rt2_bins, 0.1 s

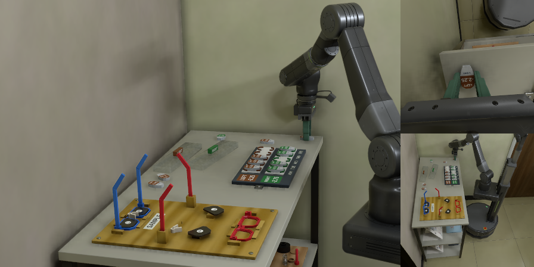R 489 -359 14, -1 0 -100, -26 96 0, 27. Base. Camera -450 1749 720, 53 -80 -29, -84 -54 -4

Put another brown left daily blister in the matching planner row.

0 128 128 128 128 128 128 201 128 128 128
